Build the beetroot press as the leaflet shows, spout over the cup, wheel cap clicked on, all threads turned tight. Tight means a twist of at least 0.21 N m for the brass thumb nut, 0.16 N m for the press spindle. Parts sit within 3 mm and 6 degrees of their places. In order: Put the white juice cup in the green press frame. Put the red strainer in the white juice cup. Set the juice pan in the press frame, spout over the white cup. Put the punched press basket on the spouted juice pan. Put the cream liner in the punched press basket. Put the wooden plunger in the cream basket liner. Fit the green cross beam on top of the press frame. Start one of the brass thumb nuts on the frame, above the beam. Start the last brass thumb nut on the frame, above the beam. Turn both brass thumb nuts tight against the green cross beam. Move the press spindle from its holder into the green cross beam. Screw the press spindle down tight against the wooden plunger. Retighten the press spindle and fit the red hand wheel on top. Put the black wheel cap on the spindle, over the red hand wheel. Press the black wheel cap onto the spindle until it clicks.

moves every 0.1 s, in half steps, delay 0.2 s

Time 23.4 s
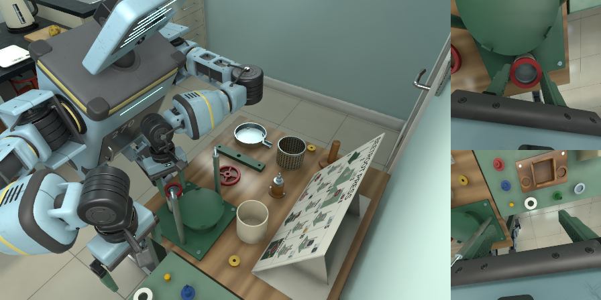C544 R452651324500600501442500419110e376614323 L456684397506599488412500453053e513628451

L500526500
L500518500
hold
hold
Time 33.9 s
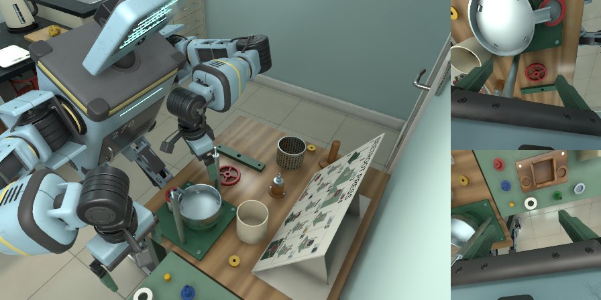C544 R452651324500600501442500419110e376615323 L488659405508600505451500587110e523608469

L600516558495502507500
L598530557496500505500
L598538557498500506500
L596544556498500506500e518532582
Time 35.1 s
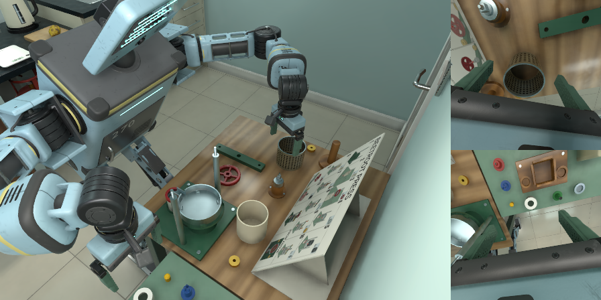C544 R452651324500600501442500419110e376614323 L548681442499600500452500588110e535626519

hold
hold
hold
L500522500
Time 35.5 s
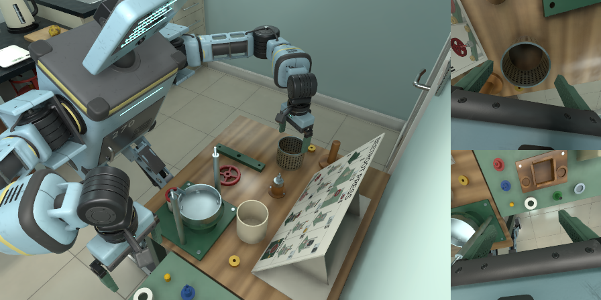C544 R452651324500600501442500419110e376614323 L553682445500600500452500588110e534627520

L501544498
L501544498e500512500
L500532500e500506500
L500516500
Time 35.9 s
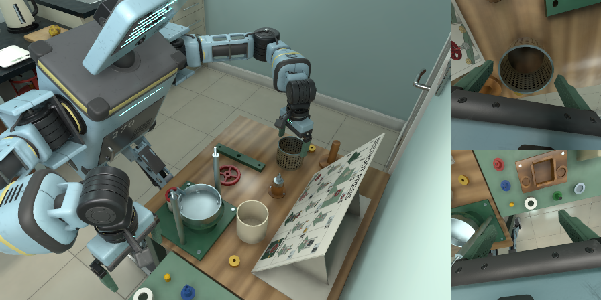C544 R452651324500600501442500419110e376615323 L553689445500600500452500588110e534629520

hold
hold
L500500500500500500460
L500500500500500500460
L500500500500500500460
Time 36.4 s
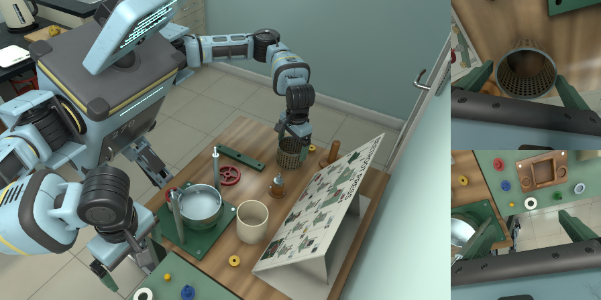C544 R452651324500600501442500419110e376615323 L553691445500600500452500588107e534630520

L500500500500500500460
L500496500500500500490
L499474497500500500490
L497448492500500500490
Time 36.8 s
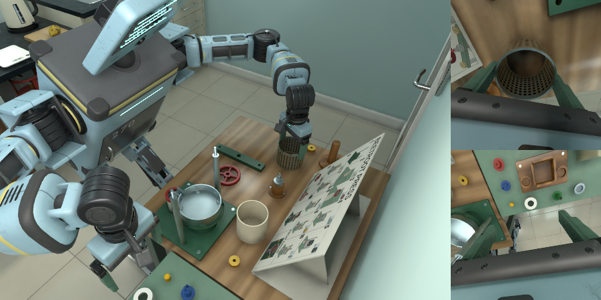C544 R452651324500600501442500419110e376615323 L553691445500600500452500588095e534630520

L485422473
L474408451
L464410433e502456439
L455422423e500454427
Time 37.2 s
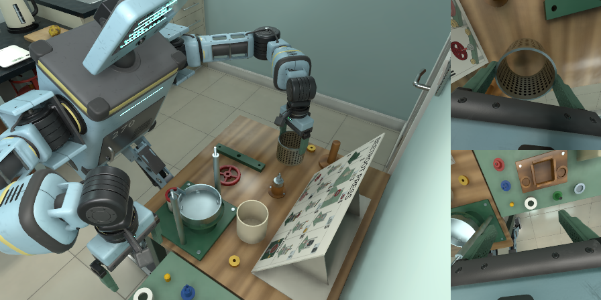C544 R452651324500600500442500419110e376615323 L551678441500600500452500588095e535624515

L449432416e494462421
L445440410e489468412
L439448408e482468412
L436456409e476470412
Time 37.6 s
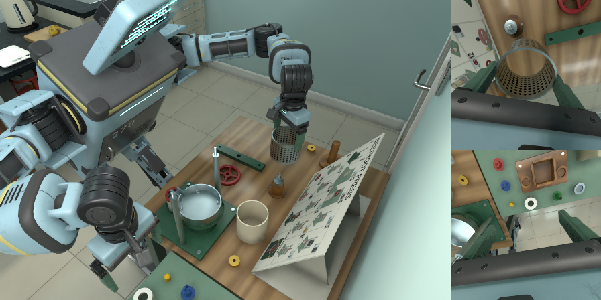C544 R452651324500600500442500419110e376614323 L539660421500600500452499588095e534615497

L433460408e469474407
L428466408e464480411
L423474410e457482411
L419482415e452484413
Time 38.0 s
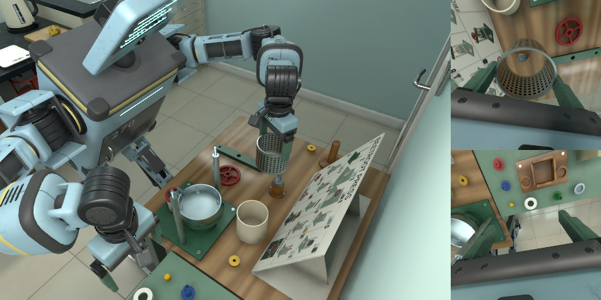C544 R452651324500600501442500419110e376615323 L526652403500600501452499588095e527610476

L413492419e449492420
L407500425e446494428
L401514439e449500433
L398524454e456506447
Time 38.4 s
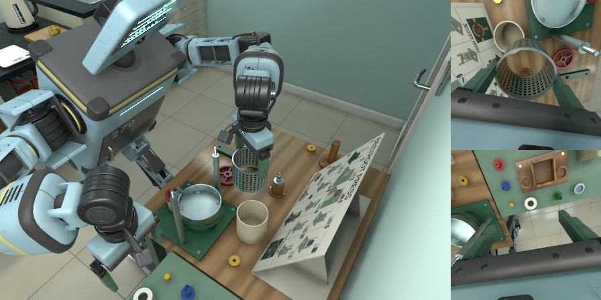C544 R452651324500600501442500419110e376615323 L507649385500600501452499588095e515607458

L398536482e475514469
L407542509e491516484
L433536524e504514500
L460528527e512512509
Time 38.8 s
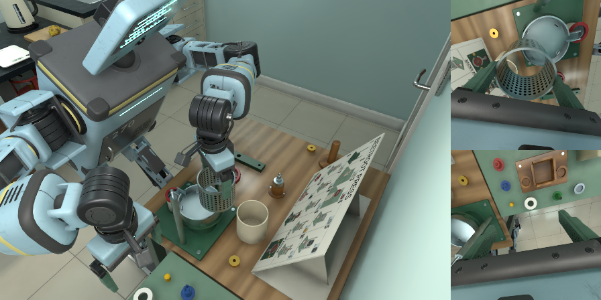C544 R451651324500600501442500419110e376614323 L485655377500600500452500588095e509609450

L480512518e509502510
L495502507
hold
hold
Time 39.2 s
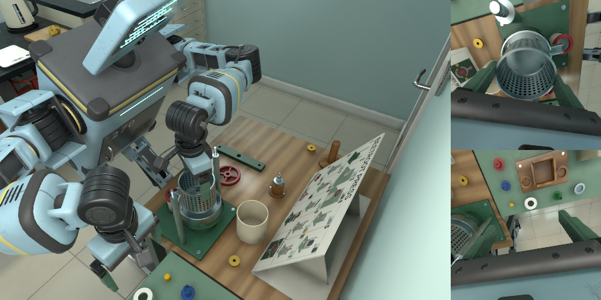C544 R452651324500600501442500419110e376615323 L477660382500600500452500588095e511611451

L500516500
L500532500
L503532499
L502524501
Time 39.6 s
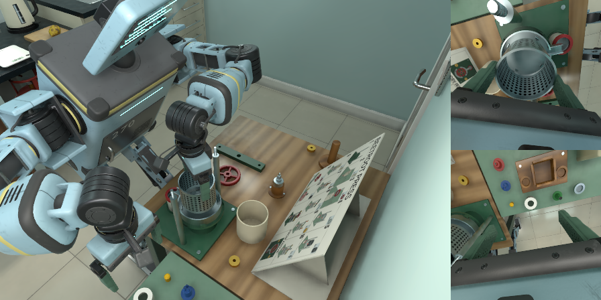C544 R452651324500600501442500419110e376615323 L477663382500600500452499588095e511613451

L500520500
L500516500
L500508500
L500502500
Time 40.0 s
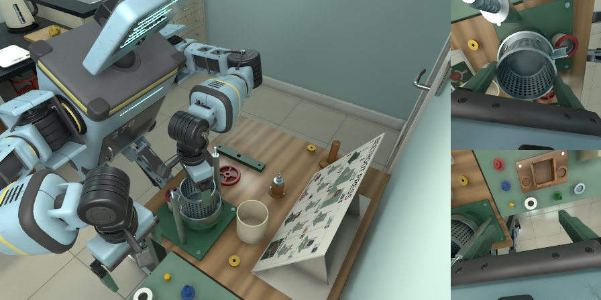C544 R452651324500600501442500419110e376615323 L477668382500600500452499588095e512615450

hold
hold
L500502500500500500512
hold
hold
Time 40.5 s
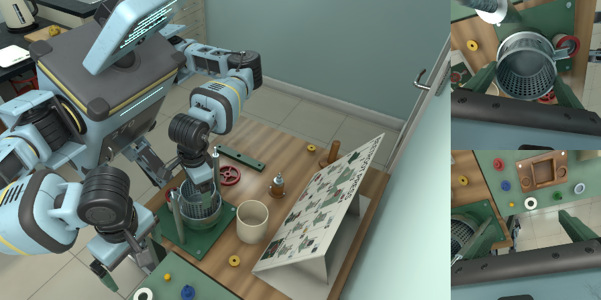C544 R452651324500600501442500419110e376615323 L477669382500600500452499588105e512616450

hold
L500486500
L500462500
L508446495
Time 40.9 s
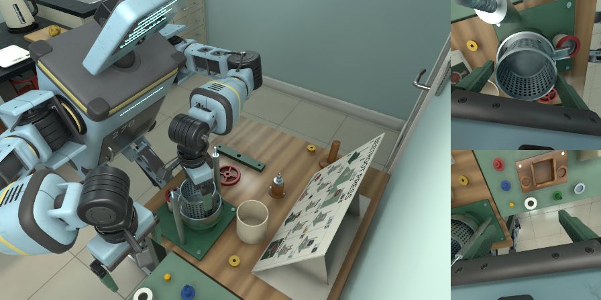C544 R452651324500600501442500419110e376615323 L477667382500600500452499588107e512615450

L527446485
L558458473e492478499
L591478469e496492499
L610502471e503508503
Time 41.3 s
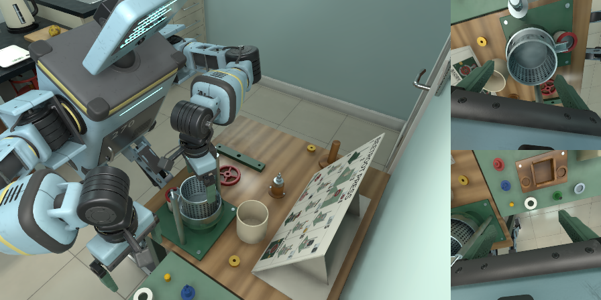C544 R451651324500600501442500419110e376614323 L484657378500600500452499588107e510610450

L611530485e510522502
L596554494e516532508
L575576499e517544511
L549578500e513544505
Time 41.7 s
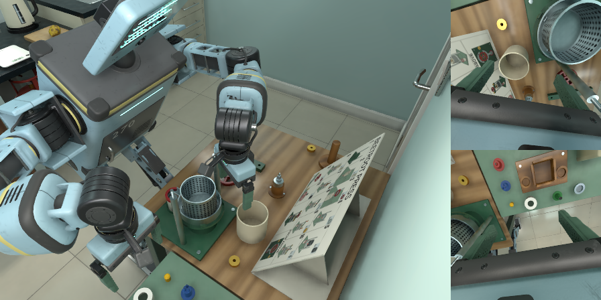C544 R452651324500600501442500419110e376614323 L507663375499600501452499588107e512614451

L526570499e507536503
L510544497
L503520499
hold
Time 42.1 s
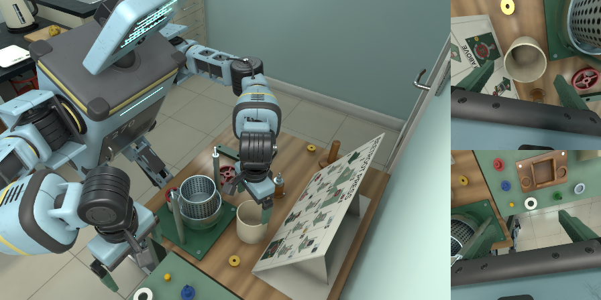C544 R452651324500600501442500419110e376614323 L514677374500600500452499588107e513622451

hold
L498520499
L498538499
L500538500
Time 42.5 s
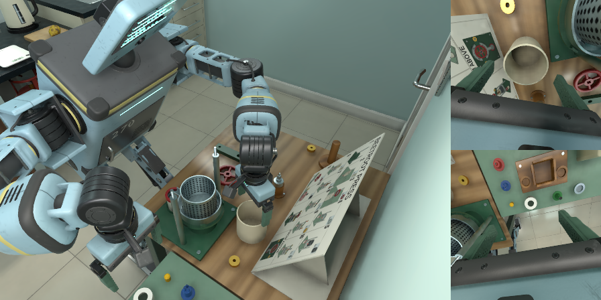C544 R451651324500600501442500419110e376614323 L514679374500600500452500588107e514623451

L500526500
L500516500
hold
hold
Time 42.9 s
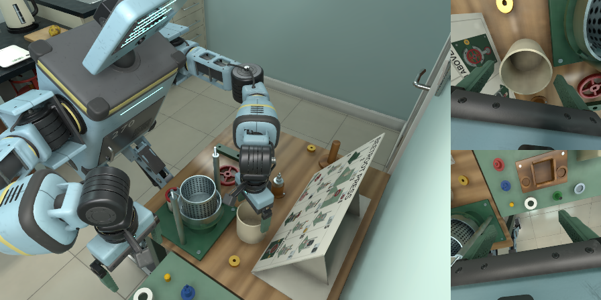C544 R452651324500600501442500419110e376614323 L514686374500600500452500588107e514627451

hold
L500500500500500500495
hold
L500500500500500500495
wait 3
L500500500500500500495
hold
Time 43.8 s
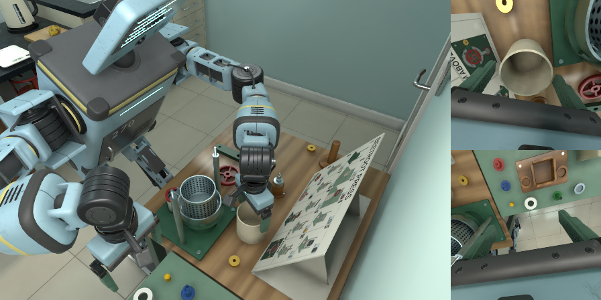C544 R452651324500600501442500419110e376614323 L514686374500600500452500588102e514627451

L500500500500500500495
hold
L500500500500500500495
hold
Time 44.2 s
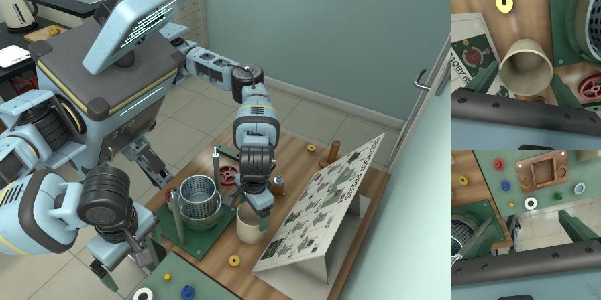C544 R452651324500600501442500419110e376614323 L514686374500600500452500588092e514627451

L500500500500500500495
hold
L500500500500500500495
L500500500500500500504
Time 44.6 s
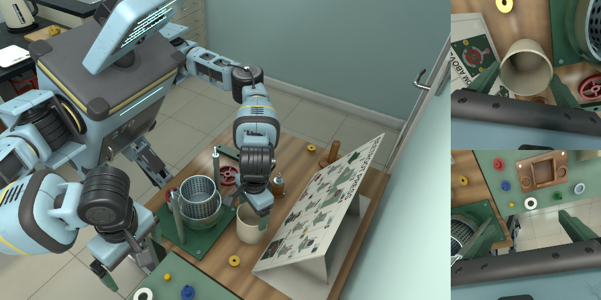C544 R452651324500600501442500419110e376614323 L514686374500600500452500588087e514627451

L500484500
L499460502
L497428507e503456508
L494400515
L489382517
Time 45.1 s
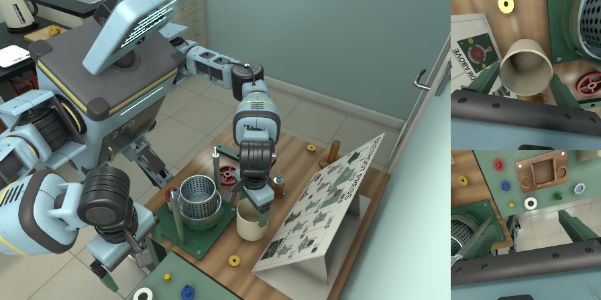C544 R452651324500600501442500419110e376615323 L514674375500600500452500588087e514622452

L480378518
L469382518e489436511
L457388516e483436506
L442406512e478446500
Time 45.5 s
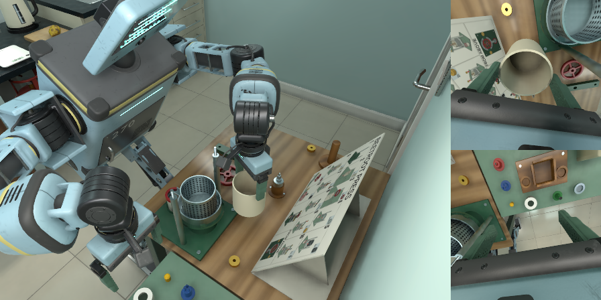C544 R452651324500600501442500419110e376615323 L508648379500600500452500588087e513608455

L427434506e477460498
L411470502
L397502501
L402520503
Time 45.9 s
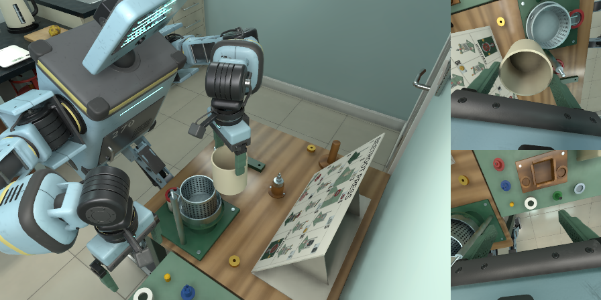C544 R452651324500600501442500419110e376614323 L494636380500600500452500588087e509599454

L427524506
L457516507
hold
hold
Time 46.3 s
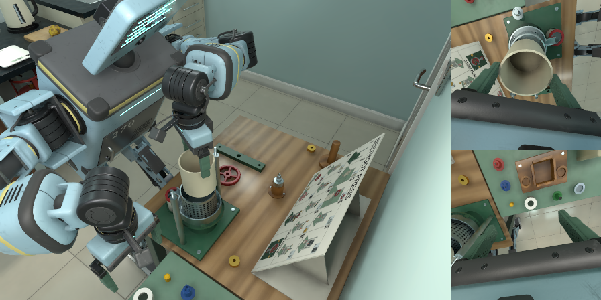C544 R452651324500600501442500419110e376614323 L477640382500600500452500588087e507601451

L501500498
hold
L500508500e501498503
L502518501e505502504
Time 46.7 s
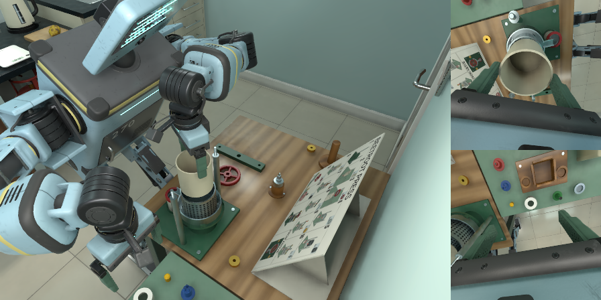C544 R452651324500600501442500419110e376614323 L477640382500600500452499588087e507601451

L503528499
L503534499
L500542500
L499550502
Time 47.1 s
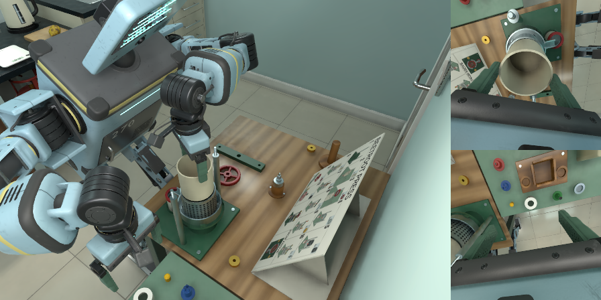C544 R452651324500600501442500419110e376614323 L477647381500600500452500588087e508603451

L500558500
L500560500e510526502
L500552500
L499538502
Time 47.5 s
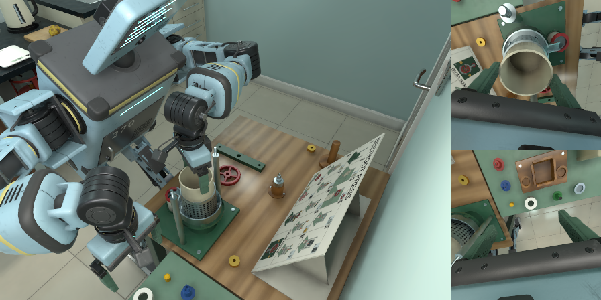C544 R452651324500600501442500419110e376615323 L477658382500600500452500588087e510609451

L500522500
hold
L500502500
hold
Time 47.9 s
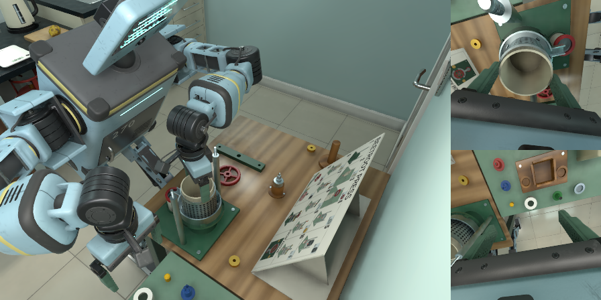C544 R452651324500600501442500419110e376615323 L477663382500600500452499588087e511612451

hold
L500502500500500500513
hold
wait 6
L500488500
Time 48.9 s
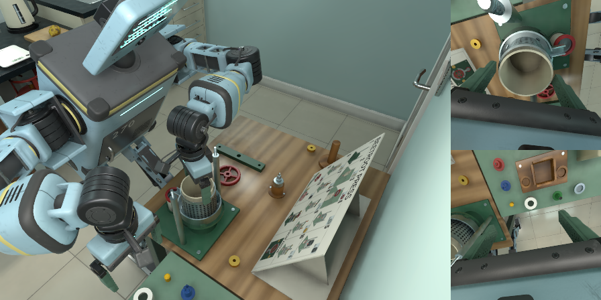C544 R452651324500600501442500419110e376615323 L477664382500600500452499588100e511612451

L501468503
L513460516
L536464540
L559474563e549482568
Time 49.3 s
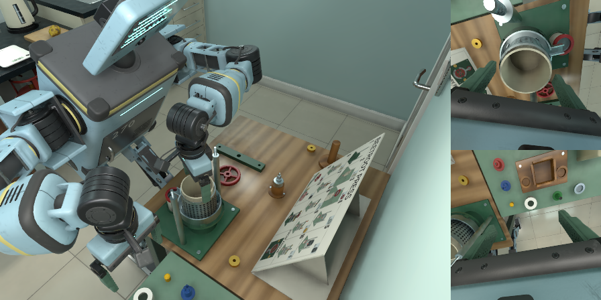C544 R451651324500600501442500419110e376615323 L478658383500600500452500588100e512610452

L581484580
L593492587
L597502587
L600506581e544512598
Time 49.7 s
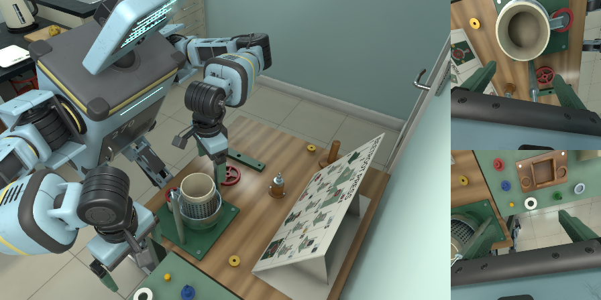C544 R452651324500600501442500419110e376614323 L492654397500600500452500588100e524608470

L604512576e534514595
L606516571e526518587
L609522568e520524581
L612524560e514522570
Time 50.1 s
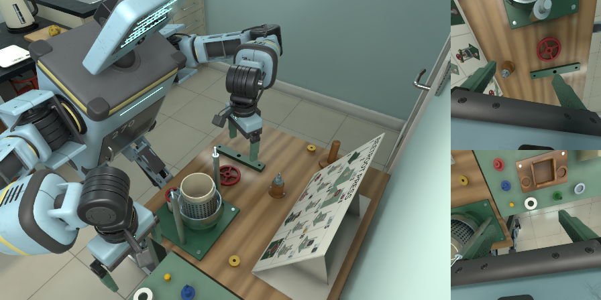C544 R451651324500600501442500419110e376615323 L517657417499600500452500588100e532612491

L614530555e509522559
L614532548e505520547
L616534543e505520532
L619534537e502522518
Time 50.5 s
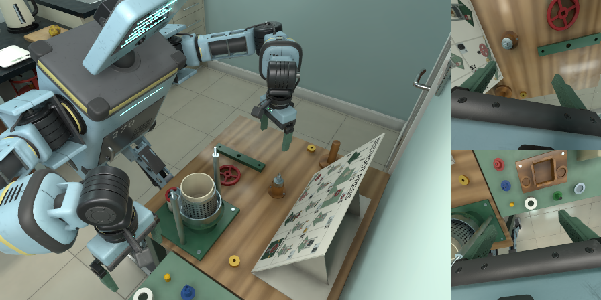C544 R452651324500600501442500419110e376615323 L539662428499600500452500588100e535617505

L621534531e502520501
L621532525e501516481
L619528520e499514463
L606518515e498508450
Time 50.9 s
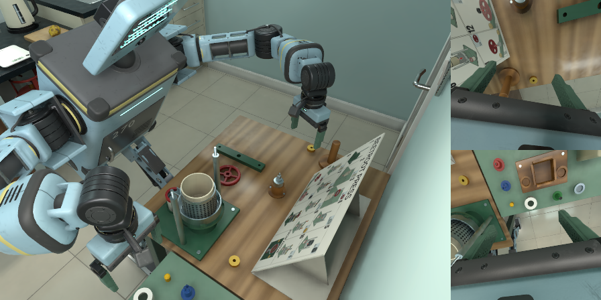C544 R452651324500600501442500419110e376615323 L569671437499600500452499588100e535622505

L582512510e493502450
L552506505
L523500500
hold
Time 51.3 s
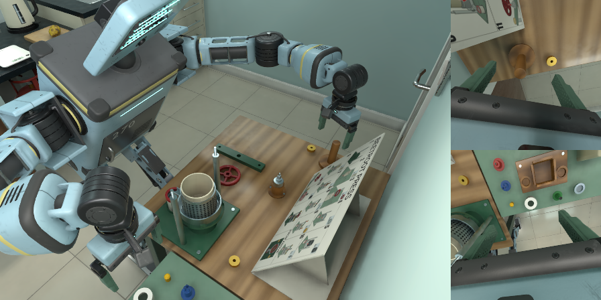C544 R452651324500600500442500419110e376614323 L588674440499600500452499588100e534623495

hold
L499500497
hold
hold
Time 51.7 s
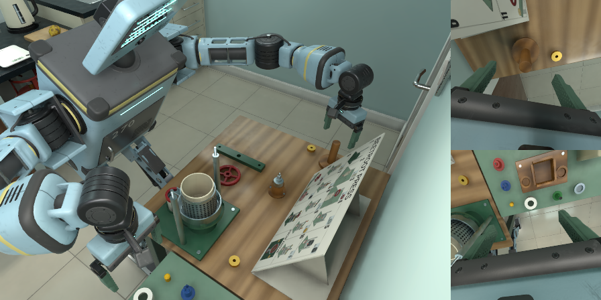C544 R452651324500600501442500419110e376614323 L588674440500600501452500588100e534623494

L499500497
hold
hold
hold
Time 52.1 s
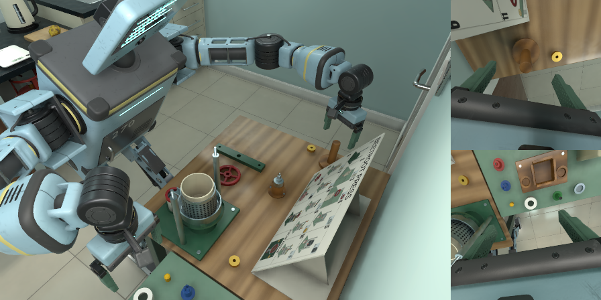C544 R452651324500600501442500419110e376614323 L588674439500600501452500588100e534623494

L500524500498500499460
L500546500498500499460
L501546503500500500460
L500532500500500500461
L498518499
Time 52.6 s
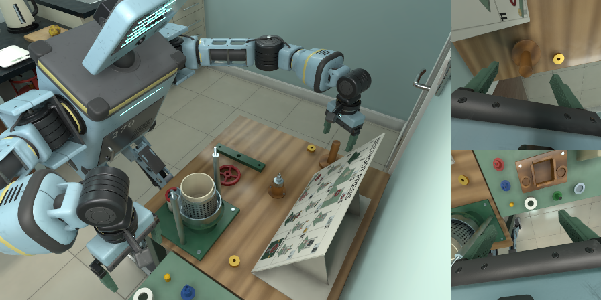C544 R452651324500600501442500419110e376614323 L588681440501600500452500588071e534626495

hold
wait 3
L502500501
hold
hold
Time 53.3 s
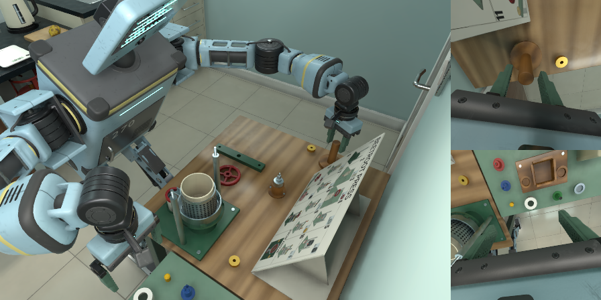C544 R452651324500600501442500419110e376614323 L588684440501600500452500588046e535628495

hold
L500498500500500500460
L500498500500500500460
L500500500500500500460
L500500500500500500470
